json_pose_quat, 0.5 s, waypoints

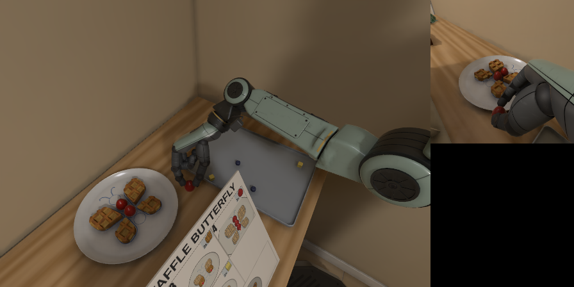R 520 277 95, -44 30 -85, 58 82 -1, 5, tips 19 40 149, 21 75 150, 8 53 81, -13 50 71. Base. Camera 217 390 593, 57 -36 -74, -52 -85 2
{"arm": {"position": [0.520, 0.277, 0.095], "rotation": [0.265, -0.293, -0.915, -0.080], "gripper": 0.005, "thumb": [0.019, 0.040, 0.149], "index": [0.021, 0.075, 0.150], "middle": [0.008, 0.053, 0.081], "ring": [-0.013, 0.050, 0.071]}, "base": [0.000, 0.000, 0.000]}

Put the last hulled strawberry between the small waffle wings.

{"arm": {"position": [0.576, 0.403, 0.079], "rotation": [0.264, -0.287, -0.917, -0.083], "gripper": 0.000, "thumb": [0.020, 0.045, 0.148], "index": [0.022, 0.071, 0.149], "ring": [-0.013, 0.050, 0.072]}}
